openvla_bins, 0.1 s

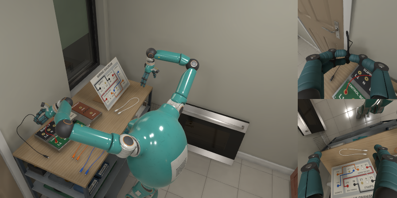R 1 -141 1811, -7 76 64, -61 48 -63, 126, tips 0 -75 146, 12 74 147, -12 74 147. L -709 126 1499, -89 43 15, -19 -64 74, 5, tips 0 12 130, 12 -9 130, -12 -10 131. Base. Camera 1386, 7 -76 -64

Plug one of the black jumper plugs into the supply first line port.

128 128 128 128 128 128 255 128 128 128 128 128 128 128 128 128 122 133 144 127 125 134 0 128 128 128 128 128 128 128 128 128 128 128 128
